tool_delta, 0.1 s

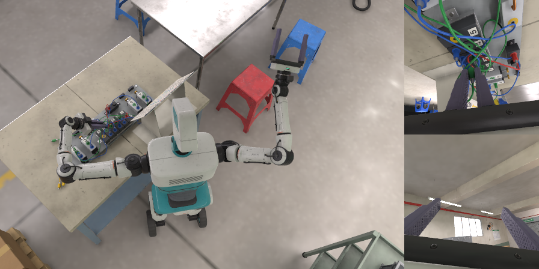R 525 1133 1066, 11 -63 77, 97 23 6, 128. L -401 1847 926, 55 74 37, -56 0 83, 14. Base. Camera 1995, 9 90 43, 99 -10 0

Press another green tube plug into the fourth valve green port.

R500500500 L500500500500500500486 B500500500
